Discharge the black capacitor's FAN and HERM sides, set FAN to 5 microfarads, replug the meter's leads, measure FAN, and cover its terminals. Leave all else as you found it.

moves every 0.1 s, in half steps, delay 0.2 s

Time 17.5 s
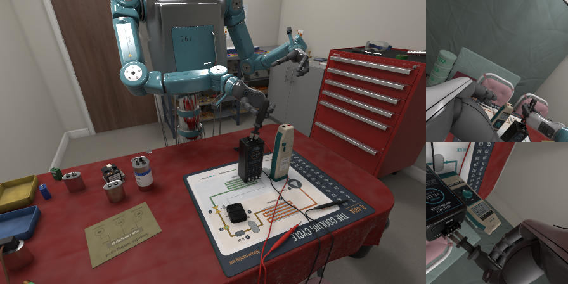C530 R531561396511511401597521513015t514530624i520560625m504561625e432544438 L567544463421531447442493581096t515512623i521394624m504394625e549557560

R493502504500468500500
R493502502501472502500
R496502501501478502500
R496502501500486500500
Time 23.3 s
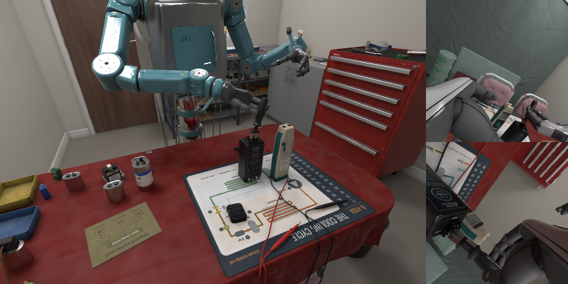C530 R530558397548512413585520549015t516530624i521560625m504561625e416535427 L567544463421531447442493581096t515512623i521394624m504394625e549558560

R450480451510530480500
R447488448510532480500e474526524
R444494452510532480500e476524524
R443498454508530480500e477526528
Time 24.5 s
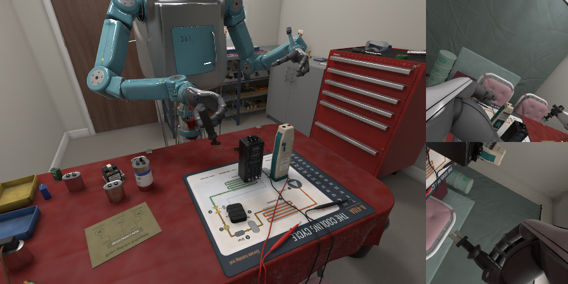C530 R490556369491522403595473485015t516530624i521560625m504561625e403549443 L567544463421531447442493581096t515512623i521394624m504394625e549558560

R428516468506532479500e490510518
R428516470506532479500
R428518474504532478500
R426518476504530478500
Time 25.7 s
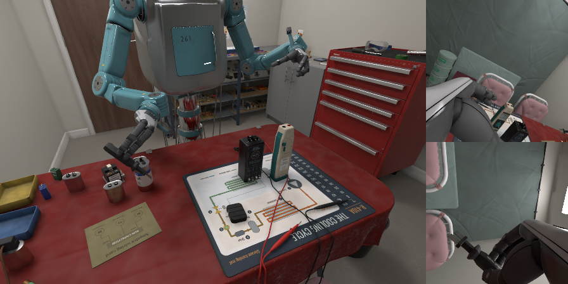C530 R443568356450546427544441432015t515530624i521560625m504561625e399554454 L567544463421531447442493581096t515512623i521394624m504394625e550558560

R432520496503530478500
R434520497503532478500
R437520500501532477500
R441518503501532477500
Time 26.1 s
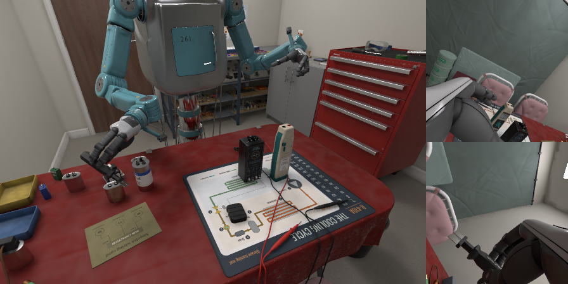C530 R428573355444557440517437424015t515530624i521560625m504561625e400556456 L567544463421531447442493581096t515512623i521394624m504394625e550558560

R443518504501530477500
R444516504500530479500
R446514507500530479500
R448512507499532477500
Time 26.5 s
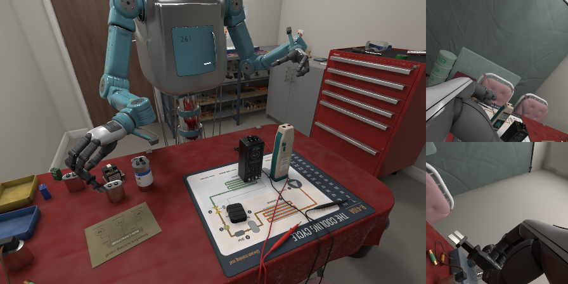C530 R413578357442568455485437423015t515530624i521560625m504561625e402557458 L567544463421531447442493581096t515512623i521394624m504394625e550558560

R452510508499532477500
R455510509499530477500
R457510510498530479500e507498492
R459510511498532479500
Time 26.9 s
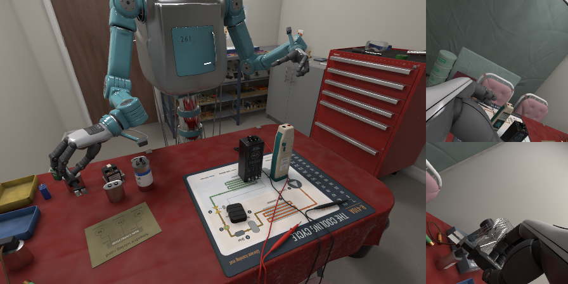C530 R403580359446578468458442431015t515530624i521560625m504561625e405557457 L567544463421531447442493581096t515512623i521394624m504394625e550558560

R461514511498532479500t499517495i500490497
R465524510498530479500
R469532512496530478500
R472540510496530478500
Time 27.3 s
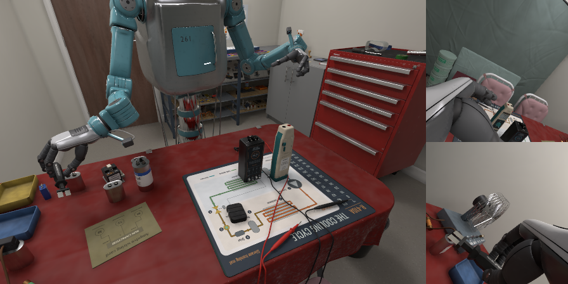C530 R395584362453586478434450444015t514530624i521560625m504561625e408557456 L567544463421531447442493581096t515512623i521394624m504394625e550558560

R476548510496530478500
R480556511496530478500
R483572507496528480500
R486586506497524482500
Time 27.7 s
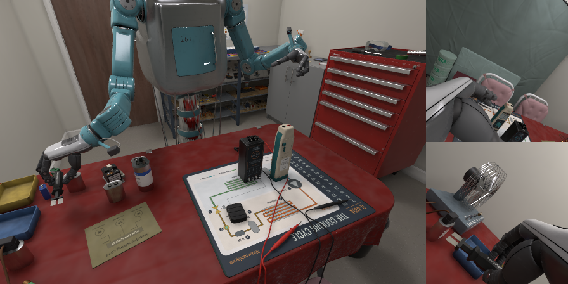C530 R390595364464592485416461463015t514530624i521560625m504561625e412556453 L567544463421531447442493581096t515512623i521394624m504394625e550558560

R493582504498518487500t501518494i500491497
R497566503498510493500
R499546502499504498500
R498532499
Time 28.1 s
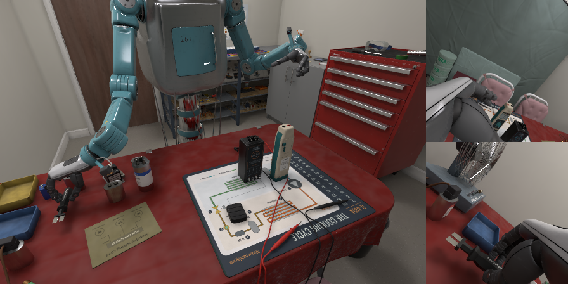C530 R388612366471595487408469476015t514530624i522560625m504561626e416554448 L567544463421531447442493581096t515512623i521394624m504394625e550558560

R500518500
R500506500
hold
hold
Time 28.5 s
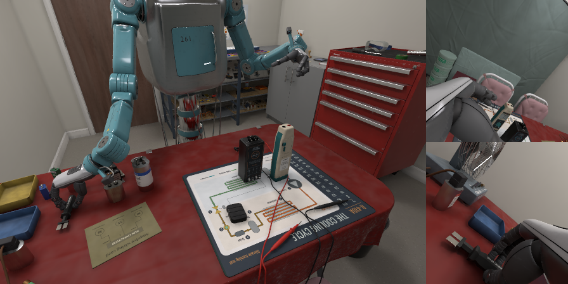C530 R388617366471595487408469477015t514530624i522560625m504561626e416553446 L567544463421531447442493581096t515512623i521394624m504394625e550558560

Rt501509498i499495499m500496498
R500498500t501500500i500499500m500499500
R500496500t500499500i500501500m500501500
R500492500t500499500i500502500m500502500
R501474498t499499500i500502500m500503500
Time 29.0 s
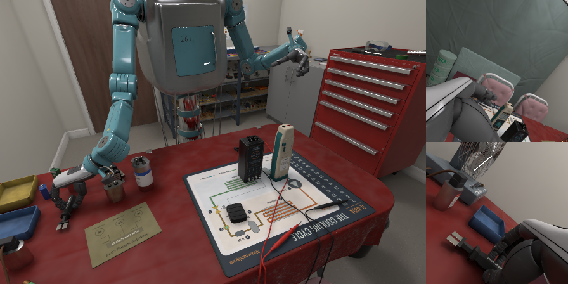C530 R388616366471595487408469476017t515529624i522561626m504562626e416553446 L567544463421531447442493581096t515512623i521394624m504394625e550558560

R504450493498496499500t500498500i500503500m500503500
R512424483497484503500t500492500i500509500m500509500
R519410470496472505500t500487500i500514500m500513500
R526414462494466506500t501484500i500518500m500515500
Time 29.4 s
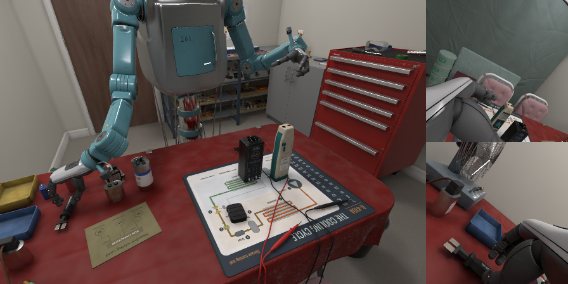C530 R388608364472595485408469474022t514527624i522563626m504565626e415555450 L567544463421531447442493581096t515512623i521394624m504394625e550558560

R533428460494462506500t501482500i500519500m500517500e475500505
R537438461494462506500t501484500i499517500m500516500
R540444464494462506500t500490500
R543452467494460505500m500506499
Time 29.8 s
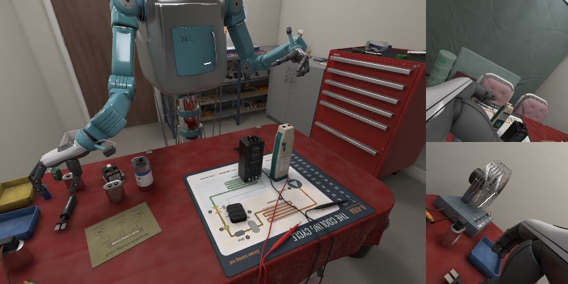C530 R395591356473593474420463453061t515508625i522585626m504584626e410555452 L567544463421531447442493581096t515512623i521394624m504394625e550558560

R545458470494460505500
R550468473492462506500
R553478476492462506500
R554488479494462505500
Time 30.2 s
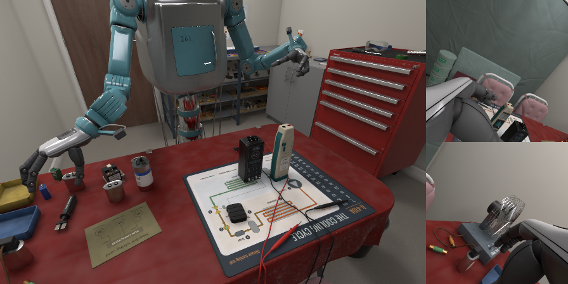C530 R404581348478590463438458434076t515501625i521592626m504592625e406555452 L567544463421531447442493581096t515512623i521394624m504394625e549558560

R556496481494462505500
R558500486493462504500
R559502491493460504500
R562500496493460504500e475494501
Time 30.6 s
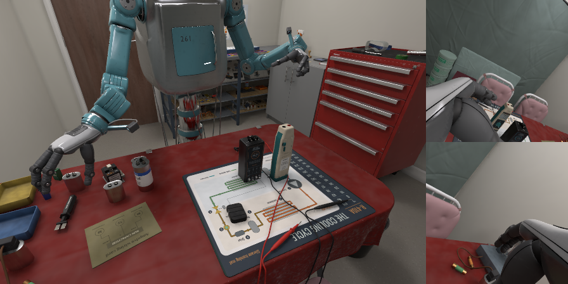C530 R417579343486588454461452422076t515501625i521592626m504592625e403555452 L567544463421531447442493581096t515512623i521394624m504394625e549558560

R563500498492462506500e476492497
R564502503494462506500
R563502506494462505500
R563500513494460505500
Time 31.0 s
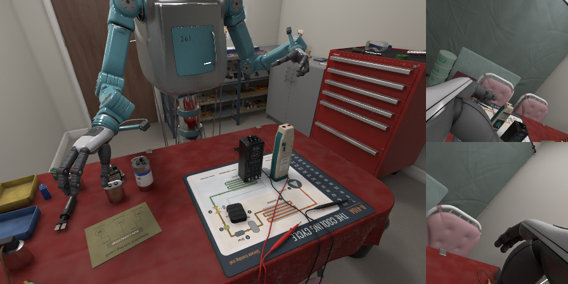C530 R429578342495585447483447417076t515501625i521592626m504592625e400554452 L567544463421531447442493581096t515512623i521394624m504394625e549558560

R561500519495462503500
R561500525504468493500
R560498531515474484500
R558498536521478479500
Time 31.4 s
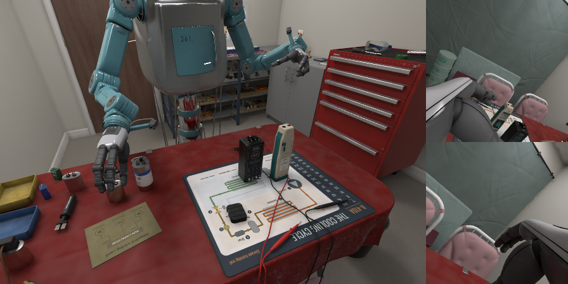C530 R445579345509583445511444418076t515501625i521592626m504592625e394551451 L567544463421531447442493581096t515512623i521394624m504394625e549558560

R556498542523480478500
R554500548526480476500
R554500550528480477500e477476480
R555500552528480477500e479476481
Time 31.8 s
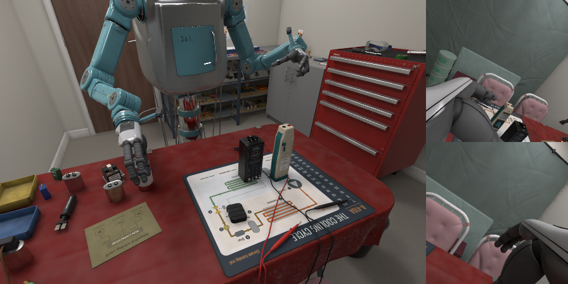C530 R457579353527587458517453413076t515501625i521592626m504592625e391548449 L567544463421531447442493581096t515512623i521394624m504394625e549558560

R552500555528480477500
R550500557526480476500
R548500556526480476500
R547502560527480479500
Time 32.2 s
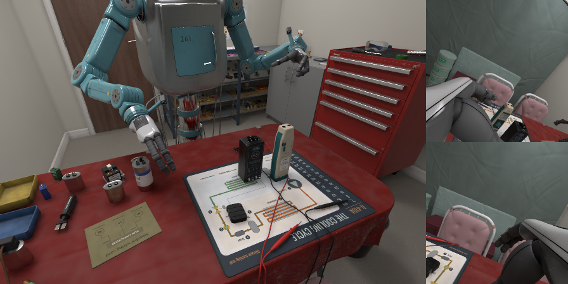C530 R471579366549586484524469408076t515501625i521593626m504592625e386543445 L567544463421531447442493581096t515512623i521394624m504394625e550558560

R546502562527480479500
R544502563528480477500
R541502565528480477500
R537502563527480479500
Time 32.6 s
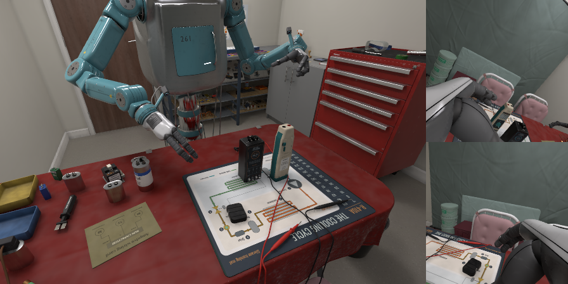C530 R480579378561579505532481407076t515501625i521593626m504592625e385541443 L567544463421531447442493581096t515512623i521394624m504394625e550558560

R535504563527480479500
R531504562529480480500
R526504558527482481500
R518500539517488486500
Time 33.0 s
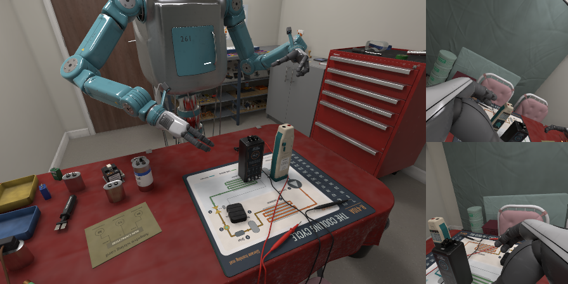C530 R489579393571564529543493410076t515501625i521593626m504592625e385538440 L567544463421531447442493581096t515512623i521394624m504394625e550558560

hold
hold
hold
B502504496
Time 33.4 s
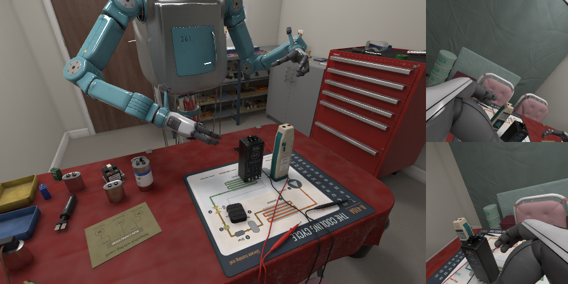C530 R493579402573553543551500414076t515501625i521593626m504592625e386540441 L567544463421531447442493581096t515512623i521394624m504394625e550558560

B510514485
B519525471
B525533462
B525535462
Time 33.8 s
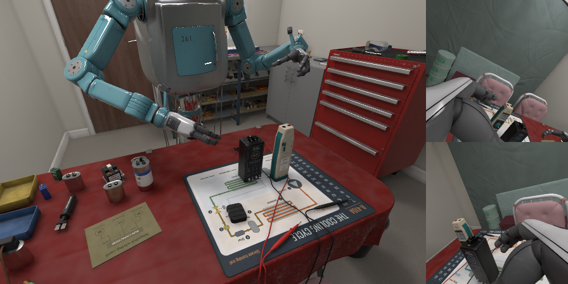C530 R493579401575553541548500412076t515501625i521593626m504592625e389540444 L569543459420531449445493583096t515512623i521394624m504394625e558558555

B520529469
B512516482
hold
hold
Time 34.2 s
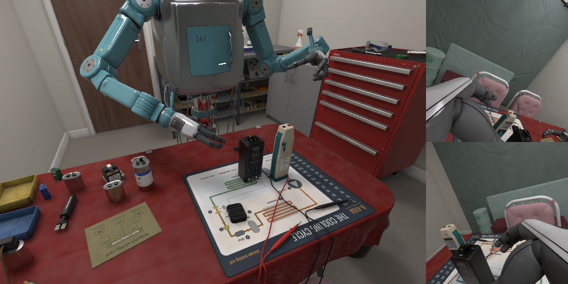C530 R498579396578553533539500408076t515501625i521593626m504592625e397540450 L579544447414530458454493588096t515512623i521394624m504394625e575558545

hold
hold
hold
hold
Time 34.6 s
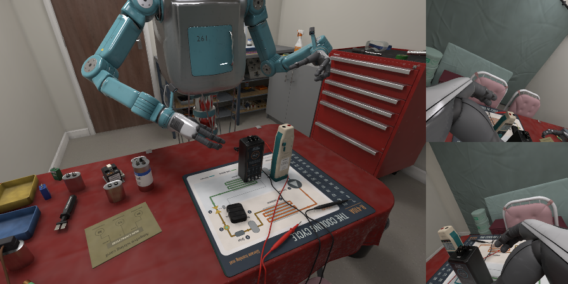C530 R497579396578553532538500408076t515501625i521593626m504592625e397540450 L578543446415531458454493589096t515512623i521394624m504394625e575558545

hold
hold
hold
hold
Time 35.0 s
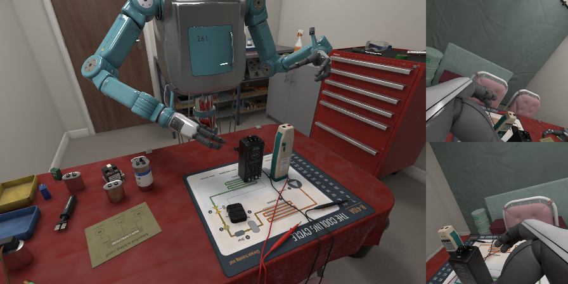C530 R497579396578553532538500408076t515501625i521593626m504592625e397540450 L578544446415531458454493589096t515512623i521394624m504394625e575558545

R500498500 L500498500
Re493504496 Le505510497
Re490508493 Le509516497
Re488510490 Le512520495
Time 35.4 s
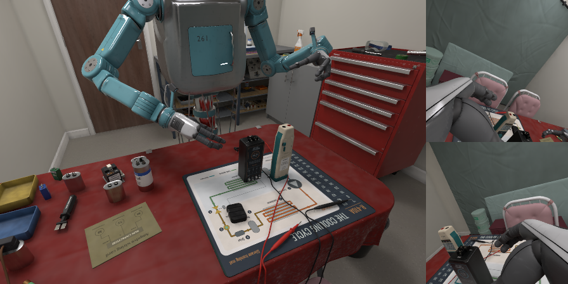C530 R497578396578553532538500408076t515501625i521593626m504592625e396540449 L579543446415531458454493589096t515512623i521394624m504394625e575558545

Re488510490 L500496500e512522493
Re486514490 Le515526492
R500496500e487516488 Le517528491
Re485518487 Le519532491
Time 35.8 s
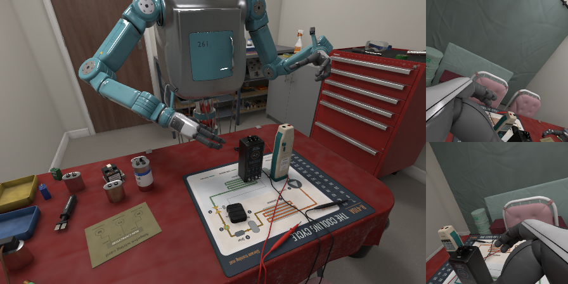C530 R497579396578553532538500408076t515501625i521593626m504592625e394543447 L579543446415531458454493588096t515512623i521394624m504394625e578563544

Re487522488 Le522532488
Re487524488 Le523534486
Re487524488 Le523534486
Re489524488 Le526532485
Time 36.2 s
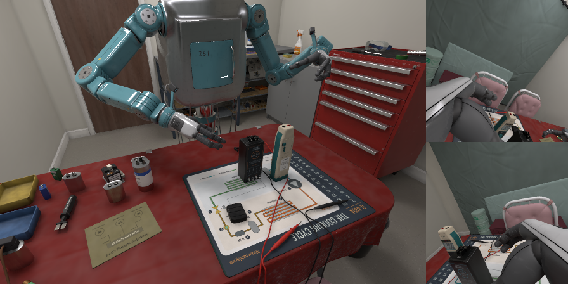C530 R497578396578553532538500408076t515501625i521593626m504592625e392546445 L579543446415531458454493588096t515512623i521394624m504394625e581568542

R500500500e489524488 Le526530485
Re491524489 Le526530485
Re491524489 Le526530483
R500500500e491524487 Le526528483
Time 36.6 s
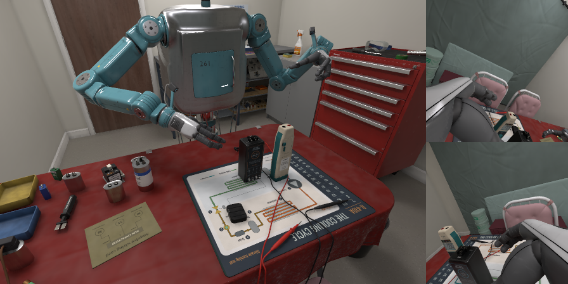C530 R497579396578553532538500408076t515501625i521593626m504592625e389551443 L579543446415531458454493588096t515512623i521394624m504394625e586575539

Re493522489 L500500500e524526484
Re495520490 Le521522485
R500500500e496516493 L500502500e519518487
R500502500e496512493 Le514514489
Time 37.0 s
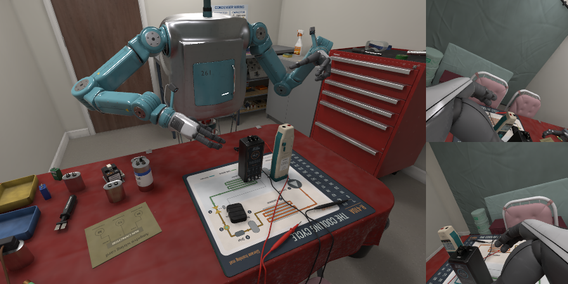C530 R497578396578553532538500408076t515501625i521593626m504592625e387557440 L579543446415531458454493588096t515512623i521394624m504394625e593582534

Re497508495 Le511510493
R500502500
L500502500
hold
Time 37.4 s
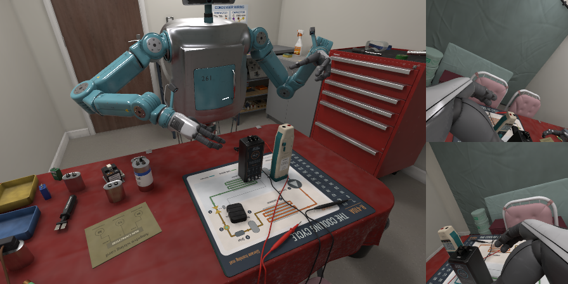C530 R497579396578553532538500408076t515501625i521593626m504592625e386559439 L579543446415531458454493589096t515512623i521394624m504394625e595584533

hold
hold
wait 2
Li499500500m500508500
Li497500500m500530494
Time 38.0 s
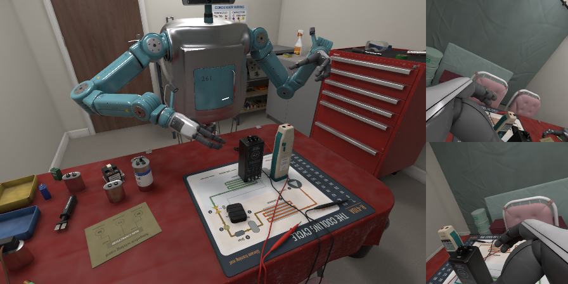C530 R497579396578553532538500408076t515501625i521593626m504592625e386559439 L579544446415531458454493589096t515512623i521394624m504394625e595584533

Li495500500m501553474
Li495500500m502552453
Lm502531457
Lm501510474
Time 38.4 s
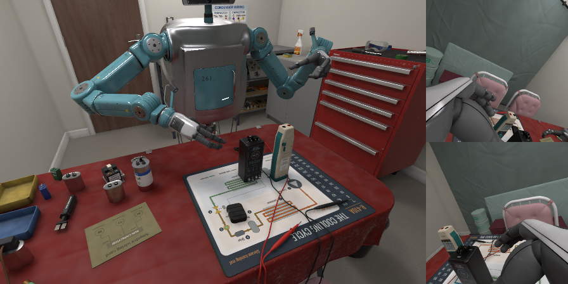C530 R497579396578553532538500408076t515501625i521593626m504592625e386559439 L579544446415531458454493589076t515512623i517395624m505446601e595584533

hold
hold
Lm500500499
hold
L497500497499502496500
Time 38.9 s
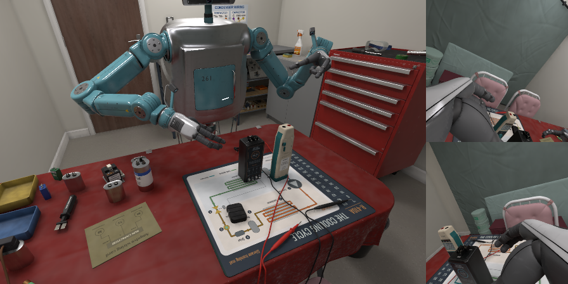C530 R497579396578553532538500408076t515501625i521593626m504592625e386559439 L579544446415531458454493589072t515512623i515395624m506456575e595584533

L492500493495504488500e512496495
L487500488490508478500e520490498
L481502480485514466500e524482497
L476504476482518457500e528472496
L471512472478522447500e534466498
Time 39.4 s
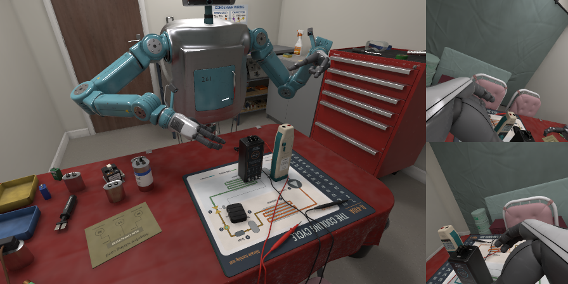C530 R497579396578553532538500408076t515501625i521593626m504592625e386560438 L577544445416537460457500590072t515512623i515395624m506456574e598583532

L469520470474526440500e538460499
L473526471472528433500e539456501
L477534472470530426500e541450504
L485544474469530424500e539444508
